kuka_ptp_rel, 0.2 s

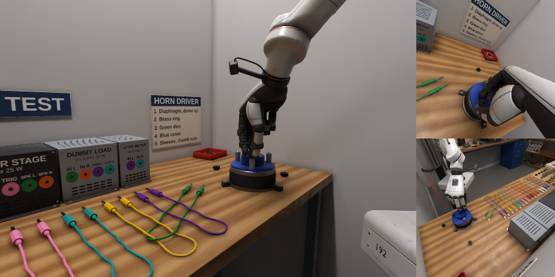R joints 49 -8 138 -54 28 61, 324 -377 916, -1 0 -100, 20 -98 0, 25, tips 21 43 177, 34 90 178, 9 90 178, -14 57 94, -30 56 85. Torso joints 465. Base. Camera 422 260 1038, 4 -99 -14, -100 -4 0

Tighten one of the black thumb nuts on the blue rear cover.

GRIP(18.5)
SET_thumb({thumb_x 0.1, thumb_y -2.8, thumb_z 0.1})
SET_middle({middle_x 0.0, middle_y -2.8, middle_z 0.1})
